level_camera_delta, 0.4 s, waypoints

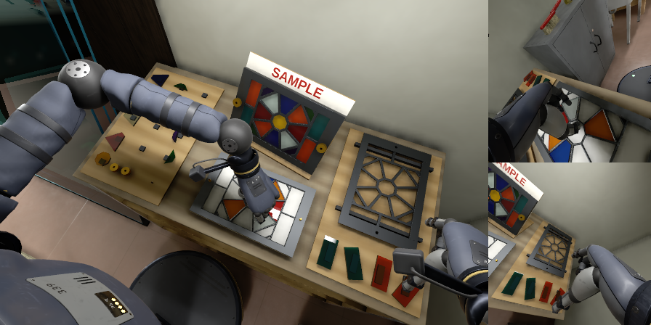R 278 459 47, 0 100 0, 54 0 84, 72, tips 15 -12 123, 15 106 124, 6 44 74, -10 40 66, -21 39 60. L 5 653 171, -4 100 -1, -54 -1 84, 24, tips 15 -20 124, 15 -74 126, 6 -44 74, -10 -41 66, -22 -39 59. Base. Camera 708, -2 91 42, 100 3 0

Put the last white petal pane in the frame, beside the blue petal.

R500499500500500500499t500500500i500500500m500500500r500500500l500500500 L440500550503432499501t500500500i500500500m500500500r500500500l500499500 B500500501
